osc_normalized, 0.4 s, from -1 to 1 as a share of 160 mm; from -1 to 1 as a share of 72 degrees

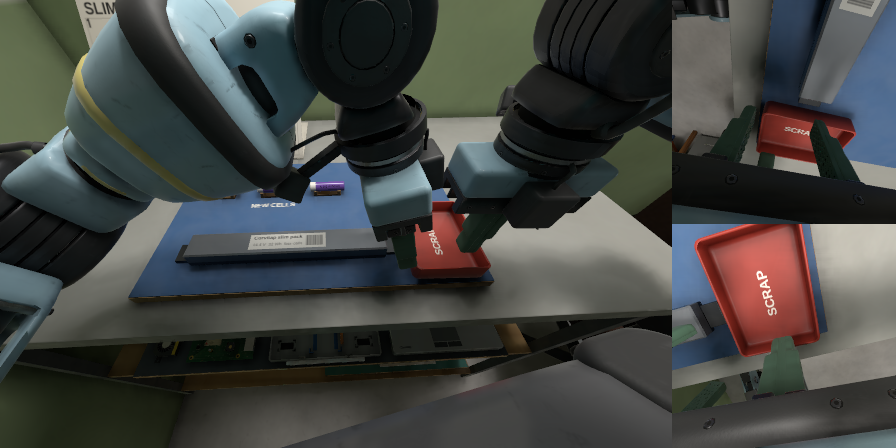R 366 -215 80, 1 -1 -100, -21 -98 0, 0. L 389 -132 84, -7 -31 -95, 98 -19 -1, 58. Base. Head -13 49. Camera 239 -17 303, 64 -14 -75, -22 -98 0

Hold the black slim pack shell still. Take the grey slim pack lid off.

[0.000, 0.000, 0.000, 0.000, 0.000, 0.000, 1.00, 0.000, 0.000, 0.000, 0.000, 0.000, 0.000, -0.05, 0.247, 0.284, 0.042, 0.000, 0.000]
